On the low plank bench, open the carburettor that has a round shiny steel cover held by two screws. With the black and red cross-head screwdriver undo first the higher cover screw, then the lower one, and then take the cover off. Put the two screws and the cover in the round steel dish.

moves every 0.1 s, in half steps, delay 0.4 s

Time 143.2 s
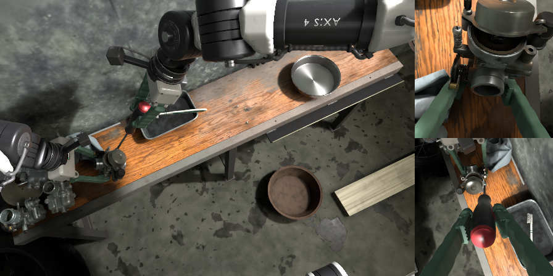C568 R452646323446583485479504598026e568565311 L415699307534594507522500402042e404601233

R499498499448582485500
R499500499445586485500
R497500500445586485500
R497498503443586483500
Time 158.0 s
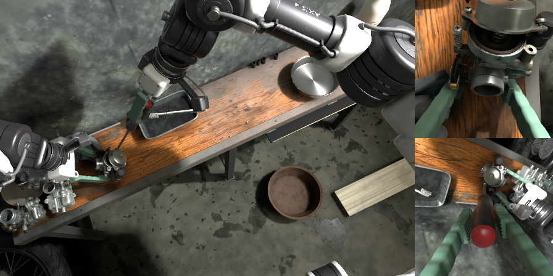C568 R453645324446583485450455426026e562597319 L415699307534594507521500402042e404601232

R500500497500502500500
hold
R501502501
R499502501
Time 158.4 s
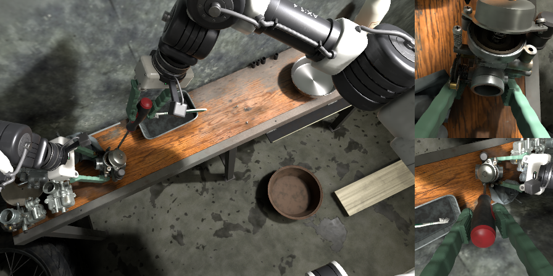C568 R453645324446583485424445466026e561599318 L415699307534594507521500402042e404601232

R497504500
R497506500
R496506501
R496506501
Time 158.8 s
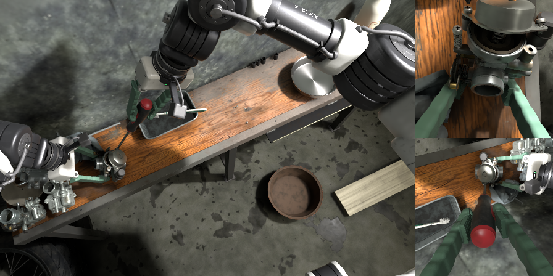C568 R454645324446583486424445467026e562599319 L415699307534594507521500402042e404601232

R494506500
R496508501506490503500
R493506501527458507500
R494504500547430513500e506480503
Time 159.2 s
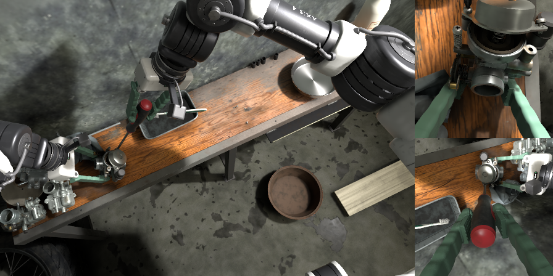C568 R453646324446583486424445466026e561600319 L415699307534594507521500402042e404601232

R493504499555416515500
R494506500557412517500
R496506499557412517500
R493504496558412515500
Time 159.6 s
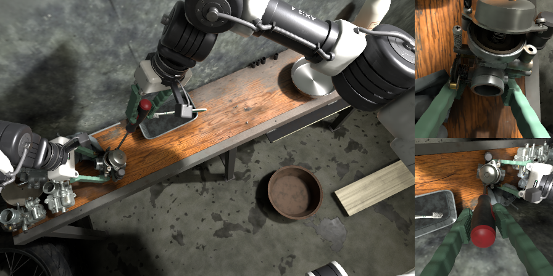C568 R453646324446583485435448444026e561599318 L415699307534594507521500402042e404601232

R492504497557412514500e504470496
R493504496557412514500e506468500
R496506496558412515500
R496506496558412515500
